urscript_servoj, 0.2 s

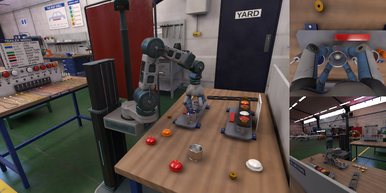R joints 26 -75 4 119 0 57 4, 415 163 72, 0 0 -100, 71 71 0, 50, tips 0 -35 156, 34 0 157, 0 34 157, -34 0 157. Torso joints 539. Base. Camera 642 -802 524, -48 80 -35, 87 49 -7
servoj([0.4623, -1.3155, 0.0758, 2.0737, -0.0026, 0.9947, 0.0710])
rq_move(176)
set_thumb([0.000, -0.035, 0.156])
set_index([0.034, 0.000, 0.157])
set_middle([0.000, 0.034, 0.157])
set_ring([-0.034, 0.000, 0.157])
set_torso([0.539])
set_base([0.000, 0.000, 0.0000])

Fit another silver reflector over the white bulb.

servoj([0.4622, -1.3165, 0.0832, 2.0806, -0.0026, 0.9794, 0.0717])
rq_move(199)
set_thumb([0.000, -0.026, 0.153])
set_index([0.017, 0.000, 0.150])
set_middle([0.000, 0.017, 0.150])
set_ring([-0.017, 0.000, 0.150])
